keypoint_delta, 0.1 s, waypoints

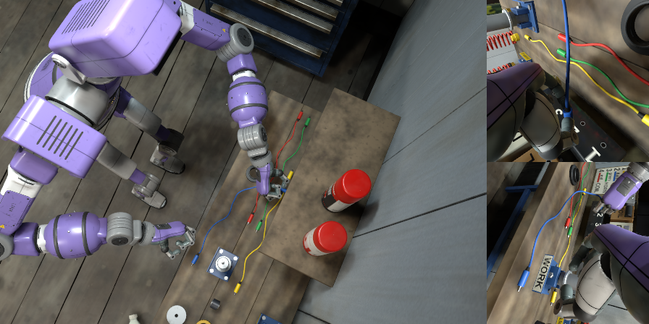R -128 1222 81, 44 66 -61, 76 9 64, 13, tips 17 27 106, 17 66 107, 6 44 74, -10 40 66. L 173 1236 263, 83 49 -25, 45 -35 82, 1, tips 18 -35 106, 22 -57 109, 7 -45 62, -11 -44 55. Base. Camera 1320, 3 96 28, 100 -3 0

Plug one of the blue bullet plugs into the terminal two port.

R498500500499499497506499503t500500500i500500500m500500500r500500500 L500500499498502499502498506t501490495i499511494m500500500r500500500 B500500500
